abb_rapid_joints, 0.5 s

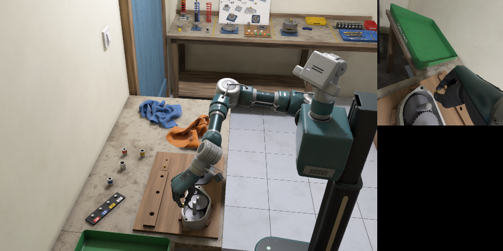R joints 98 -1 -101 91 -119 58 -114, 497 256 110, 3 2 -100, 78 62 4, 0, tips 15 36 124, 16 55 126, 6 44 66, -10 42 59, -22 41 54. Torso joints 601. Base. Camera 273 1161 1128, 18 -79 -58, -98 -21 -1
MoveAbsJ [97.5,-1.0,-101.1,90.8,-118.9,57.7,-114.2], vmax, fine, tool0;
g_MoveTo 0.0;
Set_thumb [14.9,35.9,124.3];
Set_index [16.3,54.7,125.5];
Set_middle [6.5,44.0,66.4];
Set_ring [-10.0,41.9,59.0];
Set_little [-21.9,40.9,53.8];
Set_torso [600.9];
Set_base [0.0,0.0,0.0];

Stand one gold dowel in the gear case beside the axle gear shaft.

MoveAbsJ [90.3,-5.0,-96.4,87.6,-124.3,61.1,-117.7], vmax, fine, tool0;
Set_thumb [15.7,41.3,123.1];
Set_index [17.3,48.3,123.5];
Set_middle [6.4,43.9,65.7];
Set_ring [-10.1,42.1,59.0];
Set_little [-21.6,40.9,53.8];
